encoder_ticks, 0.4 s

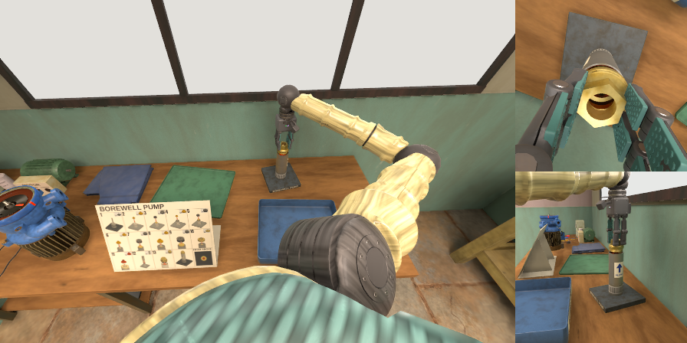R joints 130 112 58 108 77 99 -136, 431 -786 247, 0 1 -100, 71 71 0, 38. Torso joints 727. Base. Head -55 45. Camera 97 -107 848, 40 -56 -73, -82 -57 -1
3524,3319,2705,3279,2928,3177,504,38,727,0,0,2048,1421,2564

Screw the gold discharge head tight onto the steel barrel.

3520,3319,2695,3275,2923,3165,503,31,727,0,0,2048,1422,2564
